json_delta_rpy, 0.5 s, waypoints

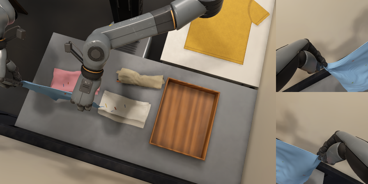R 675 -110 467, 18 19 -97, 98 0 18, 0, tips 16 44 123, 24 51 125, 6 48 125, -13 48 121. L 669 128 462, 18 -13 -97, -98 -2 -18, 0, tips 11 -46 121, 23 -41 121, 6 -54 127, -13 -48 121. Base. Camera 720 349 1165, -19 -6 -98, -30 95 0

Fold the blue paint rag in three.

{"right": {"position": {"x": 0.9, "y": 0.0, "z": -0.4}, "grip": 0.01, "thumb": {"thumb_x": 4.4, "thumb_y": 24.9, "thumb_z": -12.3}, "index": {"index_x": -0.8, "index_y": -15.2, "index_z": -7.5}, "middle": {"middle_x": 0.0, "middle_y": -9.0, "middle_z": -5.0}, "ring": {"ring_x": -0.5, "ring_y": 0.2, "ring_z": -0.1}}, "left": {"position": {"x": 0.6, "y": 0.4, "z": -0.4}, "rotation": {"roll": -0.2, "pitch": 0.0, "yaw": -0.5}, "thumb": {"thumb_x": 8.1, "thumb_y": -19.5, "thumb_z": -8.9}, "index": {"index_x": -0.2, "index_y": 8.3, "index_z": -4.0}, "middle": {"middle_x": 0.0, "middle_y": 12.5, "middle_z": -6.3}, "ring": {"ring_x": -0.4, "ring_y": -0.1, "ring_z": -0.2}}, "base": {"forward": 79.5, "left": 0.0, "turn_left": -0.1}}
